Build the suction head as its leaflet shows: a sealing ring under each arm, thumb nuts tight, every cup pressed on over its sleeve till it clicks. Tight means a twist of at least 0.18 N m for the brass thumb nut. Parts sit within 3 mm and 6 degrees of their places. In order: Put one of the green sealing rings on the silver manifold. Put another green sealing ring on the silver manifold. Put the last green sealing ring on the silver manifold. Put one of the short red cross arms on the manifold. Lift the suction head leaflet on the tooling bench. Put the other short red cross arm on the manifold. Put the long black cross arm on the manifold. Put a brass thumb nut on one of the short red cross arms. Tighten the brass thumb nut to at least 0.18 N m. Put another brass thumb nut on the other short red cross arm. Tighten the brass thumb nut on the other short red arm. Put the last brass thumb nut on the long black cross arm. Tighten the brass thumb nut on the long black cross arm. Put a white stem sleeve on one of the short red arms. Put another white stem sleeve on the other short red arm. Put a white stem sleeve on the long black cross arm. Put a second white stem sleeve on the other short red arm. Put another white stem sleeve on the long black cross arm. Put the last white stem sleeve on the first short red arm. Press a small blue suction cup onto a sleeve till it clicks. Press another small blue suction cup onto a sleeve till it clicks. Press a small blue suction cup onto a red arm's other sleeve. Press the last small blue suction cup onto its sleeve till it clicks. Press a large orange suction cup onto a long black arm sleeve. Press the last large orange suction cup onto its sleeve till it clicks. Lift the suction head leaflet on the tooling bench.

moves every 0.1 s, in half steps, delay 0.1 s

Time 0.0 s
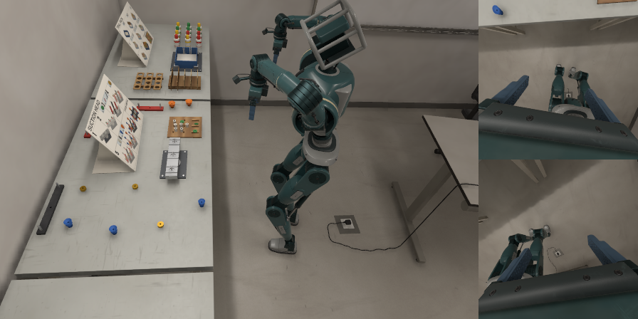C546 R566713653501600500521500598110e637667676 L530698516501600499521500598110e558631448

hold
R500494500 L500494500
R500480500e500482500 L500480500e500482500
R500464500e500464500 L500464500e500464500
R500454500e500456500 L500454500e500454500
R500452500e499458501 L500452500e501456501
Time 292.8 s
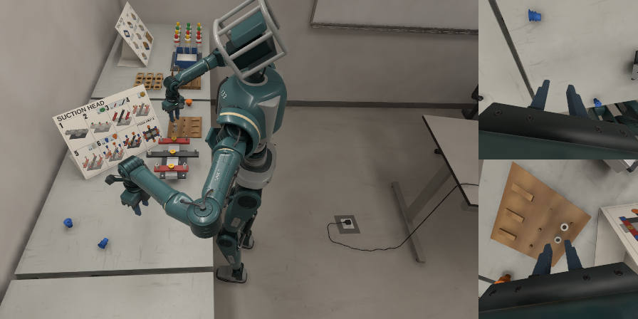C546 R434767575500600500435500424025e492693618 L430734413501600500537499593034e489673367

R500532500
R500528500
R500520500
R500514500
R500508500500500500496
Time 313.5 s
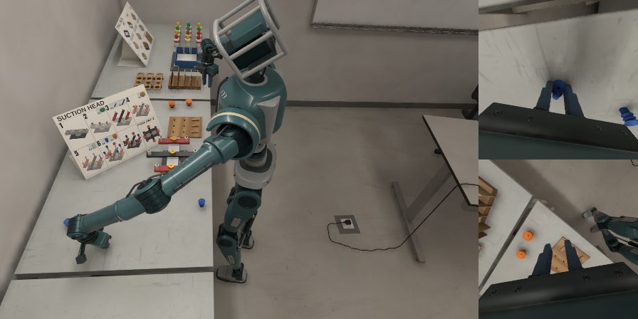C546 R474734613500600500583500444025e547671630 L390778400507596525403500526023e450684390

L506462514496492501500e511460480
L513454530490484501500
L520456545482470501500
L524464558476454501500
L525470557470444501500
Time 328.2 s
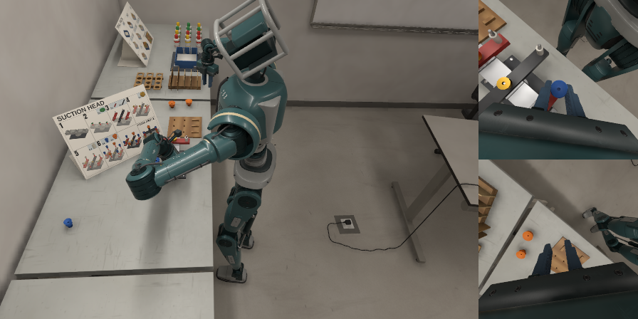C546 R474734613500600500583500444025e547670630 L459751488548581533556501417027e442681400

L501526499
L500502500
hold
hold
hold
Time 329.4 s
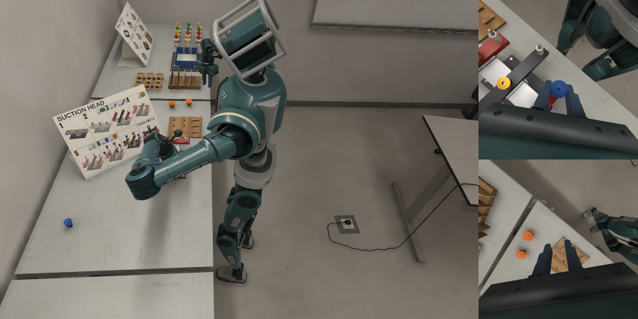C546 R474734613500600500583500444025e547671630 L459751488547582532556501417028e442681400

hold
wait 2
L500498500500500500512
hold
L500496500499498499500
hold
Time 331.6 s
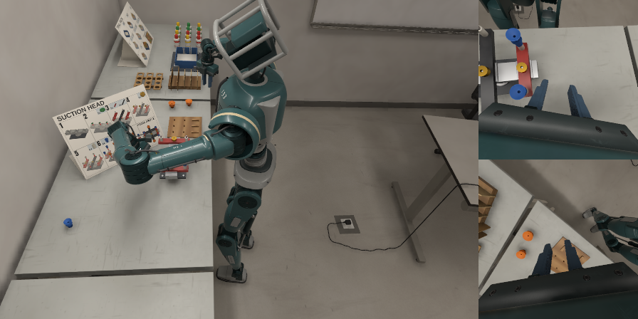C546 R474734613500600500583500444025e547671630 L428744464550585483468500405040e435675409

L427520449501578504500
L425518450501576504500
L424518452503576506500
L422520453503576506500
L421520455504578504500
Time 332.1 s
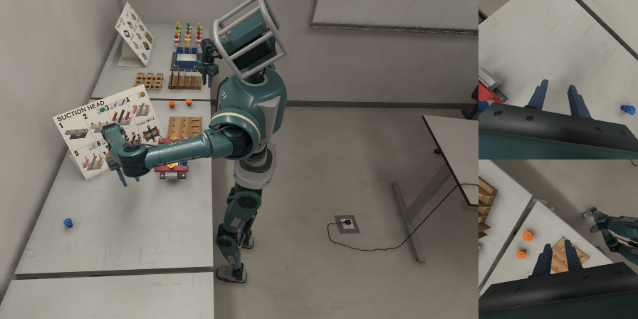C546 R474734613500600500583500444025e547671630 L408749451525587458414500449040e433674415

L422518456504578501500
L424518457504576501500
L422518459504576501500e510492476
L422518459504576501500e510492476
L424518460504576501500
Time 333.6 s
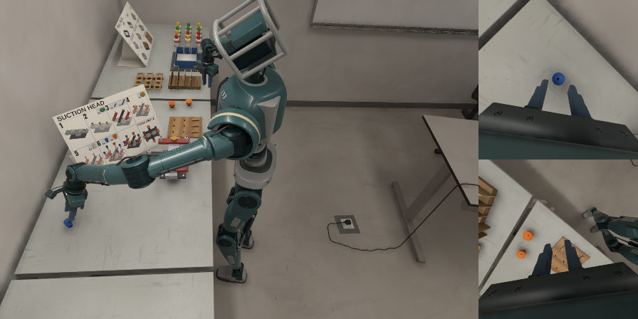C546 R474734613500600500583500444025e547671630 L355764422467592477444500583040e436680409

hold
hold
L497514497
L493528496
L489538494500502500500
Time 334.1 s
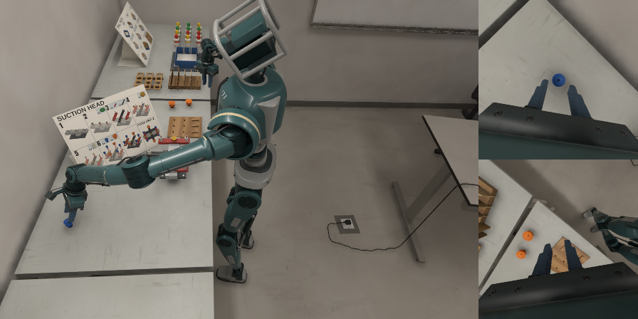C546 R474734613500600500583500444025e547671630 L354766421467591477443500582040e436681410

L487540493
L489538491
L490530493499500501500
L493518496
L497510497500500500475
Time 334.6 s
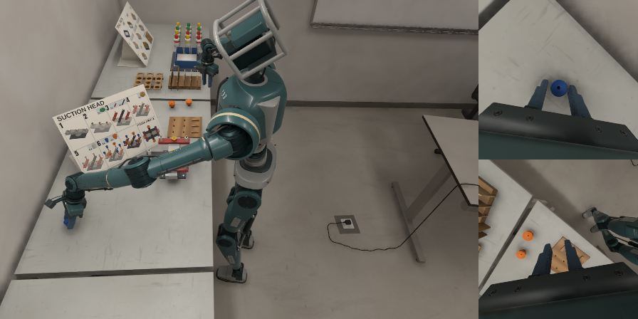C546 R474734613500600500583500444025e547671630 L351775419466591477444500583040e435689417

L499506499
L499504499
hold
hold
hold
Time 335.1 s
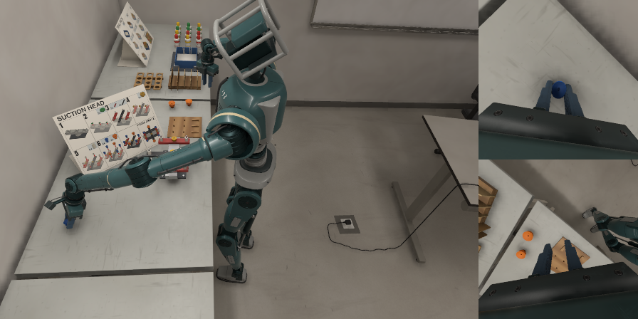C546 R474734613500600500583500444025e547671630 L351776419466591477444500583023e435691418

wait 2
L500492500
L501478501
L507456513
L517442528
L534436554
L552442578
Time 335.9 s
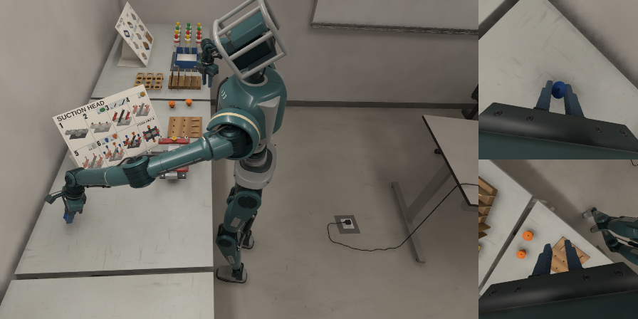C546 R474734613500600500583500444025e547671630 L352769421466591477444500583023e435684413

L563454595e501454487
L569466603e496464504
L570474608e491474517
L570476610e486476528
L572480609
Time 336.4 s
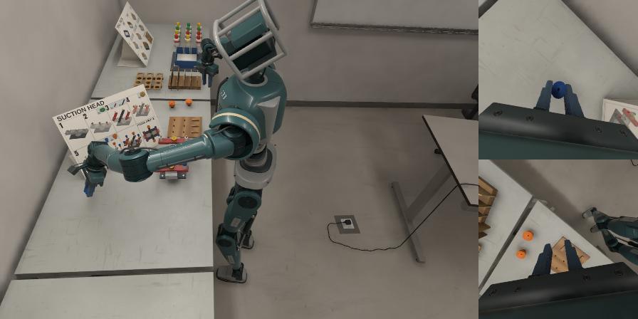C546 R474734613500600500583500444025e547671630 L369756446466591477444500583023e435673410

L572480609500500500500
L572480609
L570480608
L572480609
L572480609
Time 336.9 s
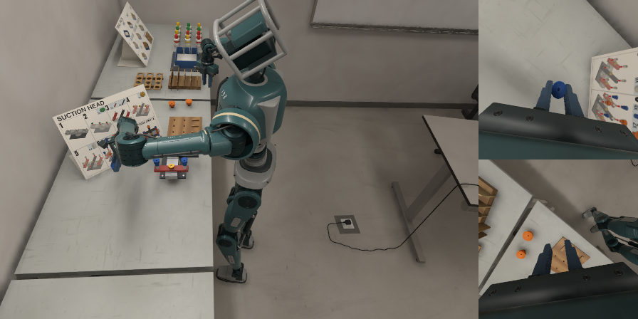C546 R474734613500600500583500444025e547671630 L388750475466591477444500583023e430669423

L570478608
L572478609
L572478609
L572480606
L568484602
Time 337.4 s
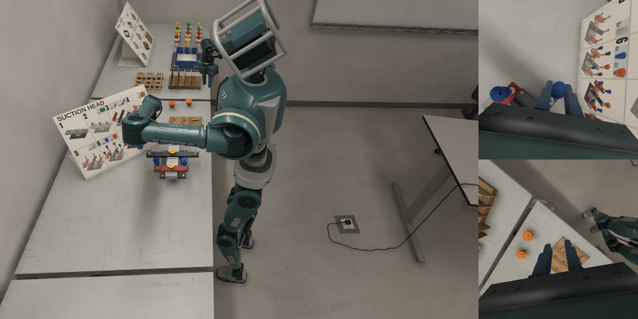C546 R474734613500600500583500444025e547671630 L406745501466591477444500583023e428669446

L563488595
L552500578
L539512559
L523520534
L508520514
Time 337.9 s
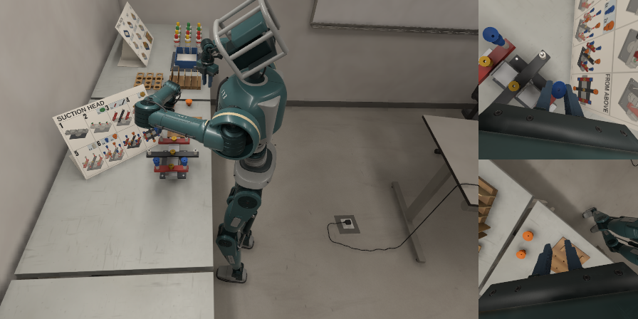C546 R474734613500600500583500444025e547671630 L423743527466591477444500583023e433671468

L501514504
hold
L500500500
hold
hold
L500502497
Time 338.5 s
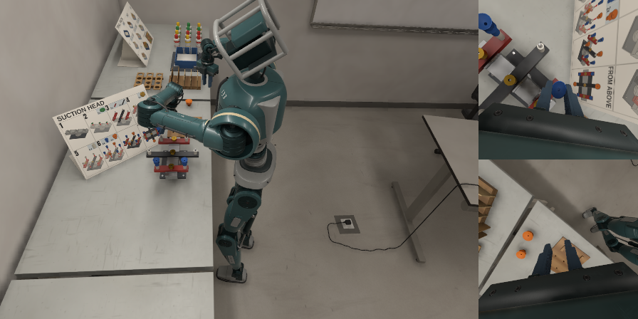C546 R474734613500600500583500444025e547671630 L424746529466591477444500583023e433673471

L500506497
L501508499
L500510500
L500510500
L500510500
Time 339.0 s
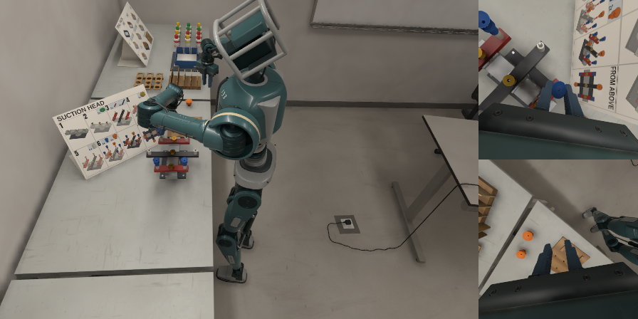C546 R474734613500600500583500444025e547671630 L424747529466591477444500583023e433674471

L500512500
L500512500
L500512500
L500512500
L500516500
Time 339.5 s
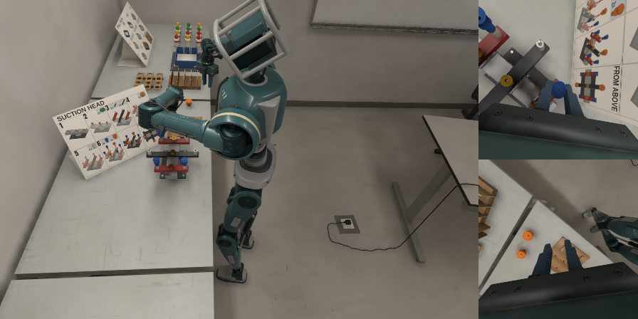C546 R474734613500600500583500444025e547671630 L424749529465591477444500583023e434675471

L500518500501500499500
L500516500
L500512500
L500514500
L500518500
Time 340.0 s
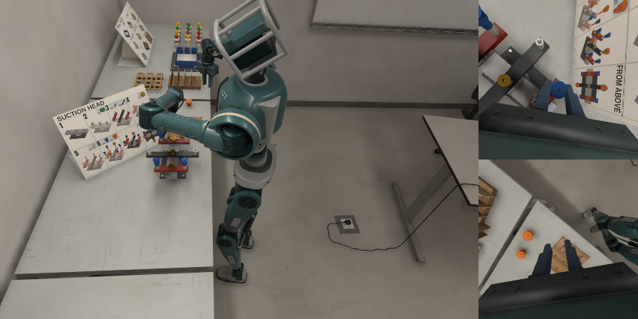C546 R474734613500600500583500444025e547671630 L424751529465591477444499583026e434676471

L500520500
L500522500
L500524500
L500528500
L500530500
L499502501501500499500
hold
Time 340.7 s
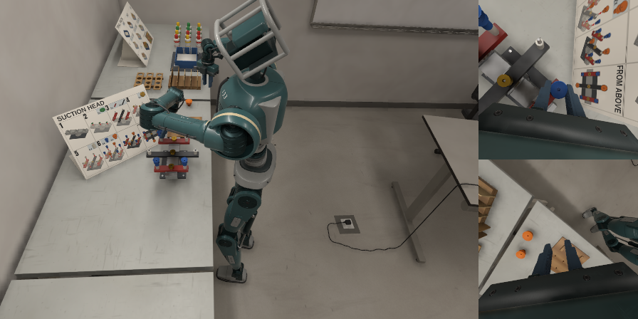C546 R474734613500600500583500444025e547671630 L424752529465591476444500583027e434677472

hold
hold
R500500500
hold
L500500500
L500498500503500500500
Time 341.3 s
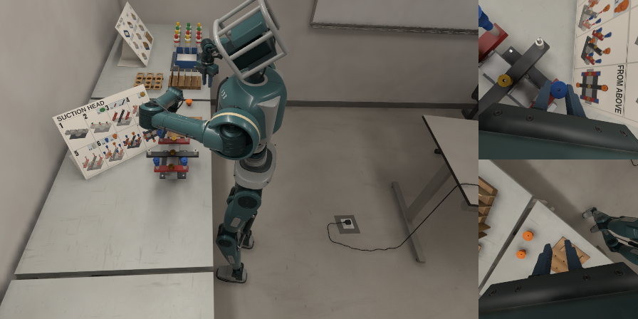C546 R474734613500600500583500444025e547671630 L424752529466591476444501583028e434676472

L500496500
hold
hold
L500500500500500500500
hold
hold
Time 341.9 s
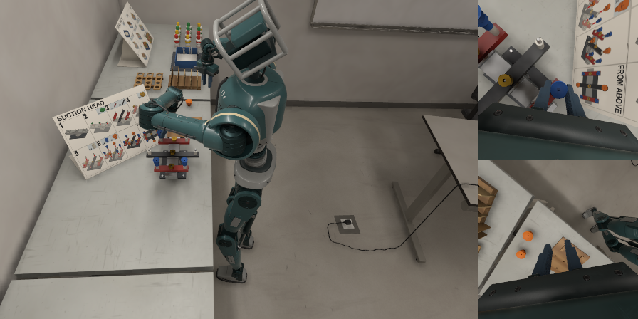C546 R474734613500600500583500444025e547671630 L424752529467591476444502583028e434676472

hold
R501496507 L501498499501500501513
R501490518 L501494499503500503500
R501478535 L501486499
R503470551 L500478500
R503460571 L499460501
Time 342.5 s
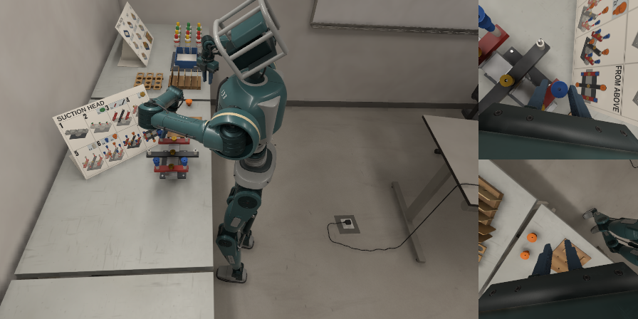C546 R474732617500600500583500444025e548670630 L424750528466591477444500583041e434675471

R504452586 L500446497
R505444596 L501444476501500499500
R505440602 L502452451
R505440602 L503468418501500496500
R505442602 L503484395504500493500
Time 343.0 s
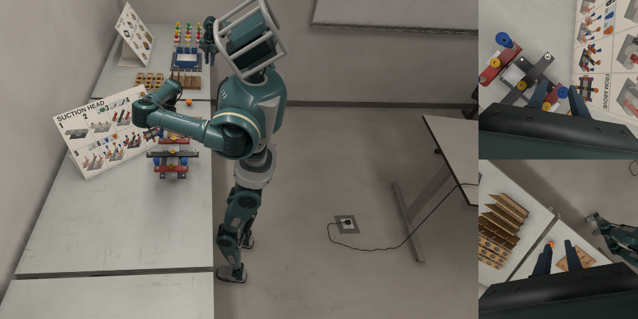C546 R475717643500600500583500444025e549669629 L424737521466592478444499583041e431668464

R505440605 L505494383506500489500
R504442603501500501500 L505496380507500487500
R504446598 L506498378509498486500
R504452589 L507498377509498486500
R501462572 L507498377507500487500
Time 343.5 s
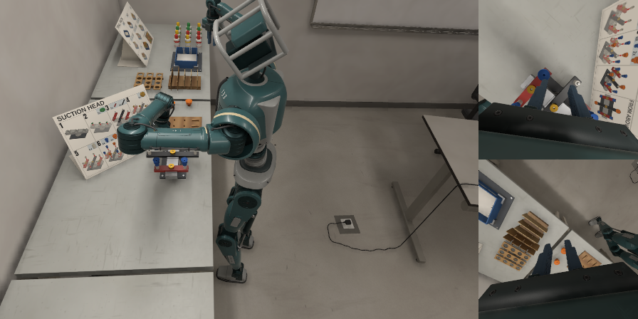C546 R476702670499600499583500444025e539670631 L426735490476596485444499583041e429665430

R501474558 L505498377507500487500
R501486541 L506496378507500487500
R500496525 L507496377507500487500
R499500513 L507496377509500486500
L506496378509500486500
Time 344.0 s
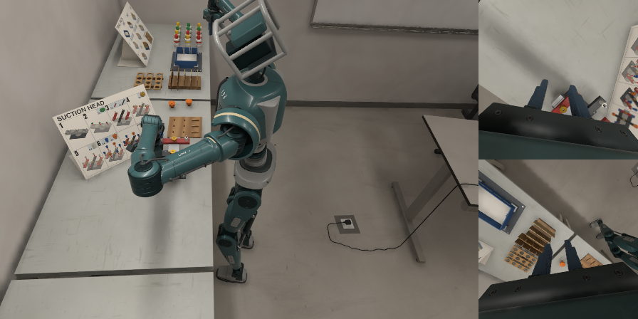C546 R477697682500600500583500444025e527668632 L428733457487599493444499583041e447666392

L506496378507498487500
R501502501500500500500 L507496380506498489500
L507496385504500490500
L506498395503500492500
L503500412
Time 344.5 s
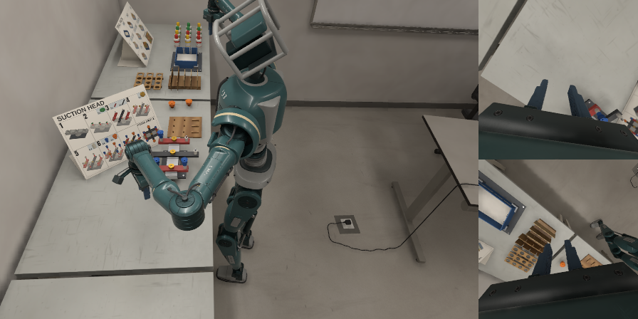C546 R477697682500600500583500444025e527668632 L430732426498600500444498583041e477671370

L503504432500500497500
L502508456
L500508475
L500506489
hold
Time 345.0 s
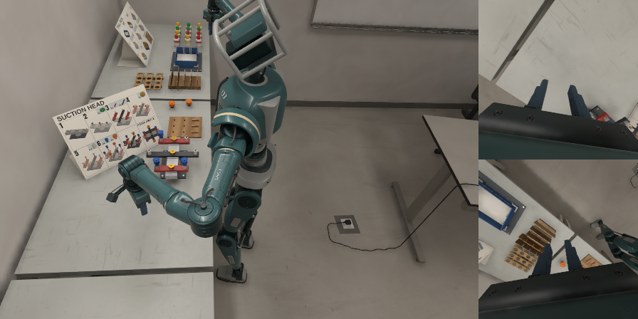C546 R477697682500600500583500444025e527668632 L430734412499600501444499583041e489672366

hold
hold
B500499502
B499497508
B497493518
B495490528
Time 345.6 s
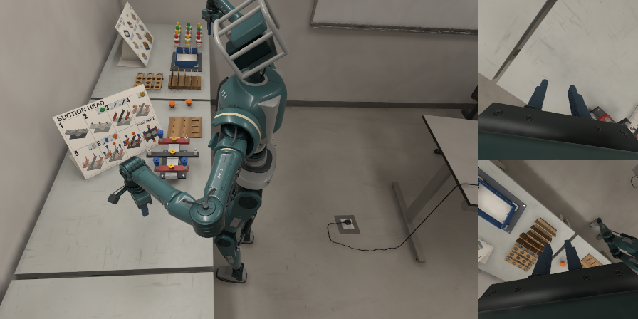C546 R474697682500600500584500445025e526668632 L432734411499600501442499582041e491672366

B494486537
R500500500 B493483545
B492480553
B491477560
B490475566
